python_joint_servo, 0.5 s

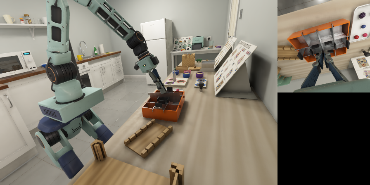R joints 3 20 45 123 -59 33 81, 460 241 109, 43 4 -90, -10 100 0, 5. Torso joints 267. Base. Camera 715 -364 366, -52 77 -37, 85 51 -13
arm.servo_j([0.046, 0.357, 0.786, 2.150, -1.028, 0.575, 1.408])
arm.gripper.move(0.005)
torso.move(0.267)
base.move(0.000, 0.000, 0.000)

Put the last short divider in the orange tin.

arm.servo_j([0.044, 0.444, 0.771, 2.099, -1.002, 0.597, 1.351])
arm.gripper.move(0.000)
